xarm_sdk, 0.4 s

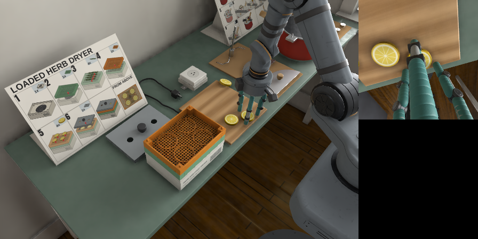R 467 -148 29, 0 0 -100, 44 -90 0, 64. Base. Camera 104 610 888, 46 -48 -74, -72 -69 0
arm.set_servo_cartesian([467.1, -148.0, 29.2, -179.9, -0.3, 26.2])
arm.set_gripper_position(425)
base.move(0.0, 0.0, 0.0)

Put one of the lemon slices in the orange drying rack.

arm.set_gripper_position(332)
base.move(-0.1, 0.0, 0.0)
